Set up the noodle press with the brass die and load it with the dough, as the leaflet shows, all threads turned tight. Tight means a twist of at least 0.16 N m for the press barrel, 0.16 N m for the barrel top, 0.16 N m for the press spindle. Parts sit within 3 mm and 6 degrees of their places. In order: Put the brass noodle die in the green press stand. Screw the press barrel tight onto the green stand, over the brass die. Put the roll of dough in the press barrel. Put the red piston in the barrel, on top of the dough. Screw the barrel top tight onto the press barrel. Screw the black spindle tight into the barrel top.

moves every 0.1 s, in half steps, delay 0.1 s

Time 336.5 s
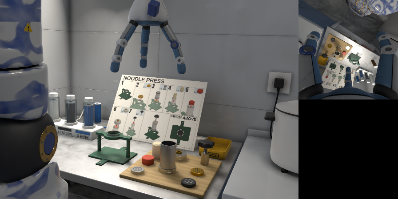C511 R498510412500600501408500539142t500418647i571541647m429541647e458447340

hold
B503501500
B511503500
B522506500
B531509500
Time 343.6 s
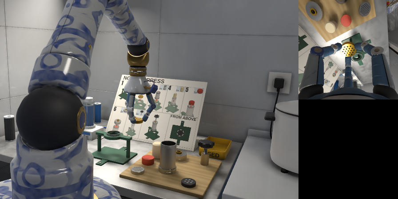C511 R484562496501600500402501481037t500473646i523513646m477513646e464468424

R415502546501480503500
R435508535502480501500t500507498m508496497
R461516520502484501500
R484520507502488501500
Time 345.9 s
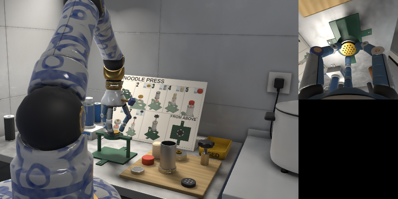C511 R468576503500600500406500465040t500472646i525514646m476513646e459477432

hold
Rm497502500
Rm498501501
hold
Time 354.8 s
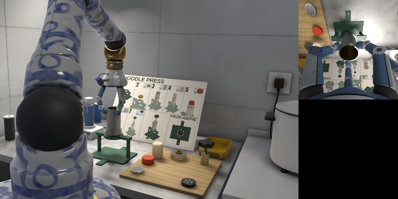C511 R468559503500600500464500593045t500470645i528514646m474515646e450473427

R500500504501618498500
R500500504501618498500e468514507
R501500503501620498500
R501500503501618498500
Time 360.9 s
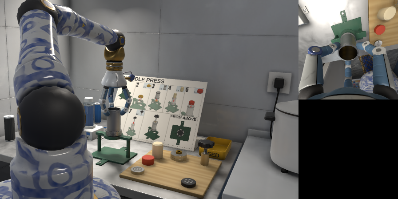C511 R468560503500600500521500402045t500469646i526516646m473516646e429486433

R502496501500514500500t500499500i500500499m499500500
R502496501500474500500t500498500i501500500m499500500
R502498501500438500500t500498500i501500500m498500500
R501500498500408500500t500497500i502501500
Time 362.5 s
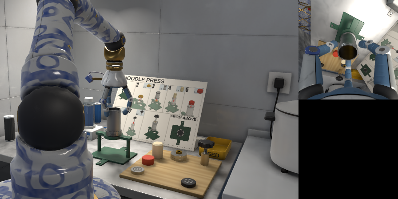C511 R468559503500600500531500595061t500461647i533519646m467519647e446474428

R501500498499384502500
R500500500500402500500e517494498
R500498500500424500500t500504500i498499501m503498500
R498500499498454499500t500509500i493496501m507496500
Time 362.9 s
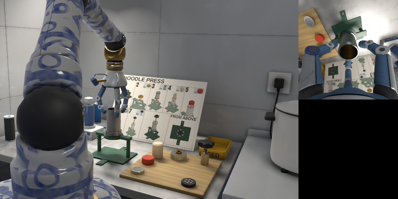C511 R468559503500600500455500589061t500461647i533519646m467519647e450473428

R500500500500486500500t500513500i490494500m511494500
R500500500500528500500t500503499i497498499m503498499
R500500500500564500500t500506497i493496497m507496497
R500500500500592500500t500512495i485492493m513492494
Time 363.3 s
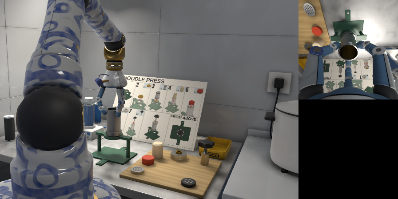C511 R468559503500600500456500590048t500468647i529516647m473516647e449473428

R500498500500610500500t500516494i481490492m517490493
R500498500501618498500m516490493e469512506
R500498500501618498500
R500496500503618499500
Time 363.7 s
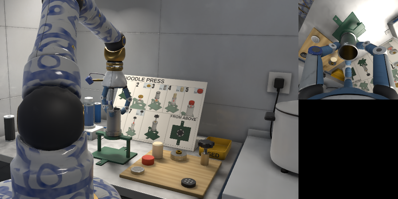C511 R468560503500600499536500593045t500469646i527516646m474515646e444475429

R501496503503618499500
R499496502501620498500i483490493e471518507
R501496503501618498500
R501496503503618499500
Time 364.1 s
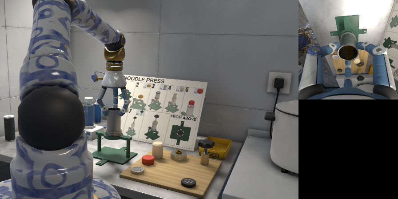C511 R468560503500600499595500532045t500469646i526516646m474514646e438479430

R502496501503620499500i485489493m517492493e474518506
R502496501501620498500
R501496503501620498500
R502496501503618499500
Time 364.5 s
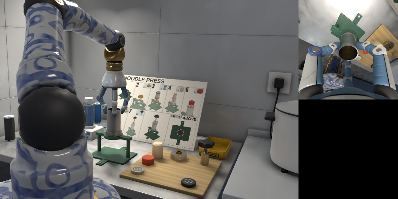C511 R468560503500600499590500456045t500469646i526516646m474515646e434482431

R502496501503616499500e476522507
R502496501500600500500i482493493m514484492
R502496501500576500500i481496493m512481492
R502496501501546498500i480498493m511478492
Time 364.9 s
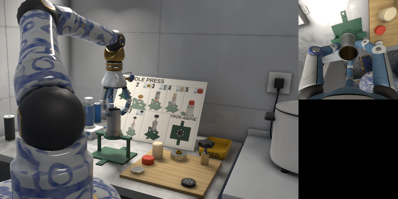C511 R468560503500600500529500404045t500470646i529510646m477522646e430486432

Ri481502494m509474492
Ri481504494m510475492
Ri479505494m510475492
Rt500509497i485501496m512484494
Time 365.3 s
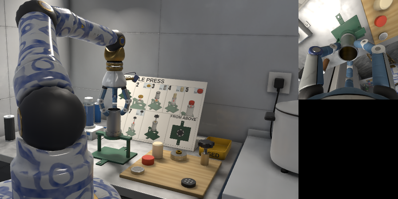C511 R468560503500600500510500400045t500471646i528508645m475520646e429487433

R498496499500498500500t500503499i495501499m504495499
R498494499500496500500t500499500i501500500m501501500
R498478499500500500500t500499500m500501500
R501458498
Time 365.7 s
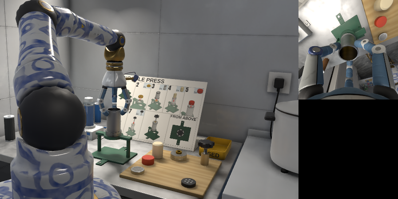C511 R468559503500600500512500401048t500469646i530509646m474521646e429486432

R514438496500488500500
R532432495500468500500t500499500i500502500m500499500
R563472490497444501500i500505500m499497500
R588524485497428501500t500496500i502507501m496498500e547496515
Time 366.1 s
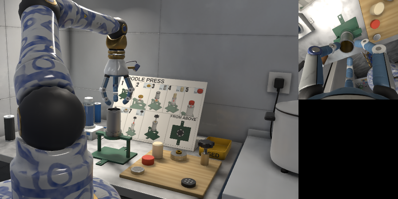C511 R473547502500600501527501404048t500469646i530509645m474521646e436481431

R600556485500420500500t500493501i504508501m494500500e550506521
R599566482500418500500t500499501i499503501m499498500
R599568482500418500500i498501500
R593566486500418500500
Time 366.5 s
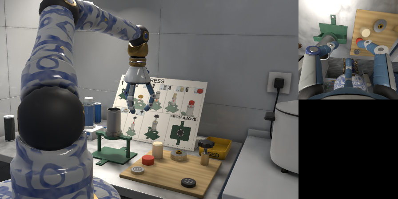C511 R494559499500600500577500436055t500465647i531517647m470519646e448483436

R573558488500418500500i499500500m501499500
R552550490500420500500
R528538495501430498500e524508506
R510528499501444498500e509506505
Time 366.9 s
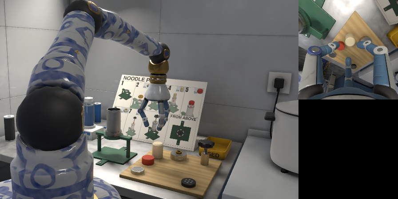C511 R509571497500600499599500490051t500467647i529516646m471517646e458485438

R501514498500468500500
hold
hold
hold
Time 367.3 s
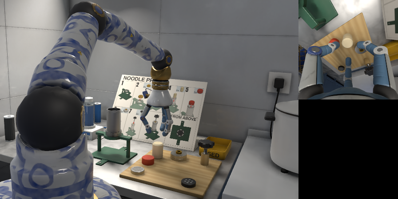C511 R509574497500600500600500510051t500467647i529516646m471517646e459486439

hold
R499516497
R498532495
R500544496
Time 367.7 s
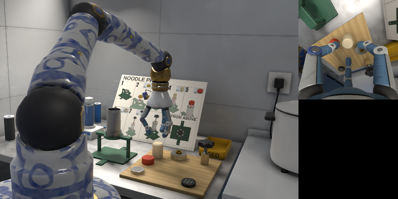C511 R509577496500600500600500509051t500467647i529516646m471517646e459487439

R499548497t500503500i498499500m502498500
R499540497t500509500i493496500m506496500
R501526498t500513500i490495500m509494500
R501512498t500506500i490495500m510494500
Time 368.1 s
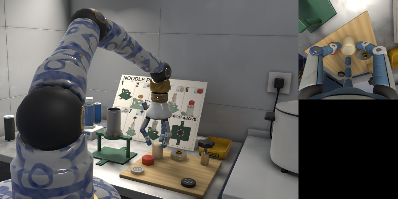C511 R509585496500600499600500509042t500472647i526514647m474515646e459489441

Rt500500499i499500500m504498500
R500500500t500504498i496498498m503498498
Rt500508497i492496496m506497497
hold
Rt500505499i494496498m505497498
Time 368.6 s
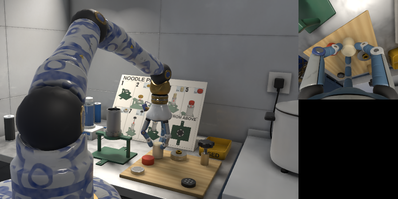C511 R509586496500600500600500509035t500476646i523513646m478513646e459490441

hold
hold
R500482500t500505498
R500462500500494500500m505497498
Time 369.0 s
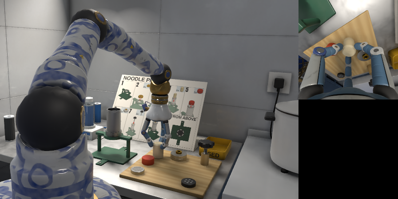C511 R509586496500600500600500509034t500477647i523513646m478513646e459490441

R500438500500478500500
R497416501500460500500t500505498i493496497m506496497
R487396502500444500500i493495497m507496497e497454469
R472386505500436500500t500506498i492495497e492454466
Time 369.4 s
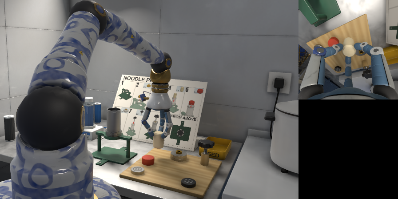C511 R509571496500600500595500530033t500477646i522513646m478513646e459481435

R448392510499434502500
R426406514499434502500
R408422517498434499500
R400434520498436499500
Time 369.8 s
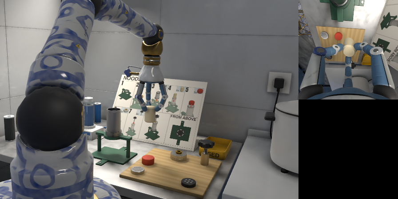C511 R496549498500600501569499572032t500477646i522512646m478513646e455472428

R400442520499434502500
R405448518499434502500
R421462515499436502500
R436476512499438502500
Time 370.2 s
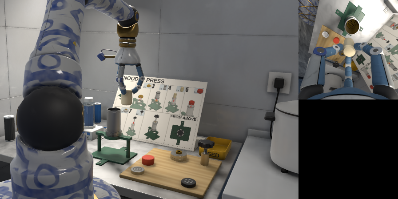C511 R477538501501600500532500595032t500478646i522512646m478513646e451470424

R464498507499446502500
R485514503500460500500e492502502
R497514501500480500500
hold
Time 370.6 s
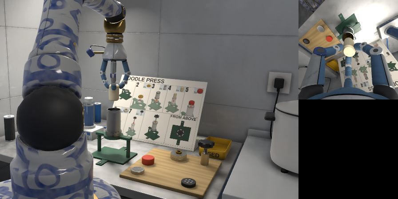C511 R468537503500600500493500600032t500478646i521512646m479513646e449469424

hold
R500498500500500500500
hold
hold
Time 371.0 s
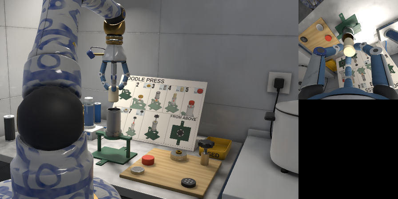C511 R468537503500600500490500599032t500478646i521512646m479513646e449470424

hold
R501516498
R501530498
R501536498
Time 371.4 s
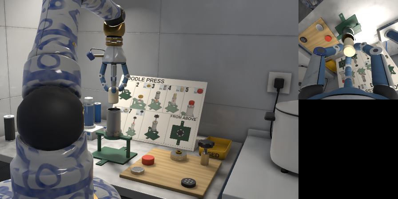C511 R468540503500600500490500599032t500478646i521512646m479513646e449470424

R501538498
R501544498
R500548500t500505498i493497497m506495497
R500540500
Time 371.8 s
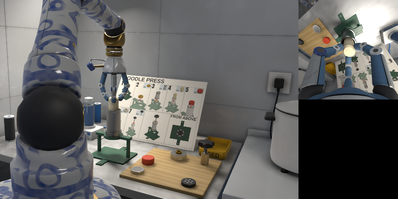C511 R468550503500600500490500599032t500478646i521512646m478513646e448471426

R500526500t500504499i494498498m505497498
R500512500t500501500i498499500m502499500
R500504500t500499500i501500500m500501500
Rt500499500i502500500m499501500
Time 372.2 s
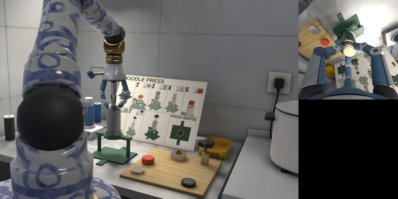C511 R468554503500600500490500599033t500477647i522513647m478513646e448472427

Rt500498500i502501500m498501500
Rt500498500i502501500m498501500
Rt500493500i504503500m495503500
Rm497502500
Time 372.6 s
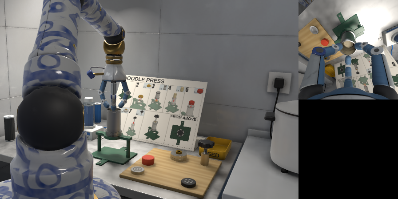C511 R468554503500600500490500599038t500475647i524513646m476514646e448472427

hold
hold
Rt500499500
hold
Rm499500501
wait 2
R496494507500498500500t500495500i505503500m495503500
R492488518500496500500t500489500i510506500m491506500
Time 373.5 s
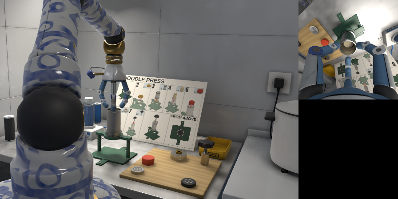C511 R468554503500600500490500599047t500468647i527516646m472516647e448472427

R486490529500490500500t500484500i514508500m486508500
R482496536500484500500t500482500i516509500m485509500
R480500539502482501500t500482500i516509500m484509500
R480500539502482501500t500482500i517509500m484510500
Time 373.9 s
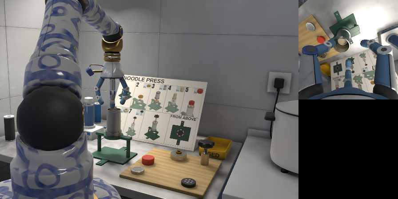C511 R465552508501600500483500598077t500453647i540523647m460523647e448476430

R481500538500484500500t500485500i514508500m486508500
R481500538500484500500m490505499
R485500531500484500500
R491500520502486501500m498501499
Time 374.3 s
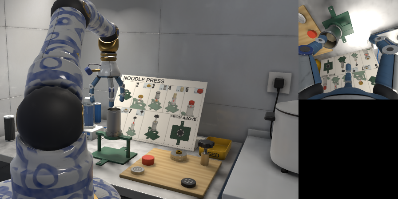C511 R461552517500600500470500595116t500433647i557533647m443533647e449484437

R494500510
hold
hold
R501502498
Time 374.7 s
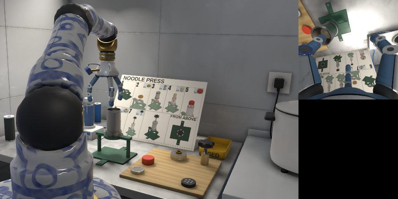C511 R459552520500600500464500593119t500432647i558533647m441534646e450487439

R500512500
R500524500
R500534500
R500534500
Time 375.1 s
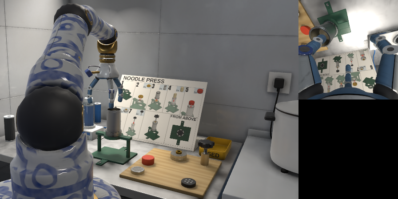C511 R459556520500600500464500593119t500432647i558534647m441534646e450488439

R500528500
R500520500
R501510498
R500504500
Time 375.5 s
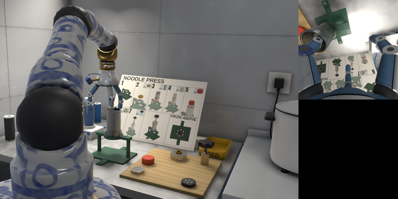C511 R459562520500600500464500593119t500432647i558534647m441534646e449488440

R501502498
R503502499
R504500500t500500499
R503500499
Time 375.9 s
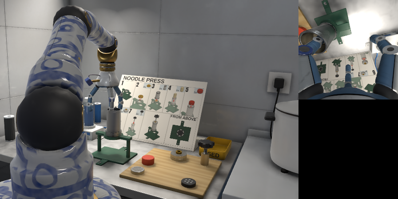C511 R460562520500600500464500593119t500432647i558534647m441534646e449488440

R503498499
R501492498
R501482498
R500470500
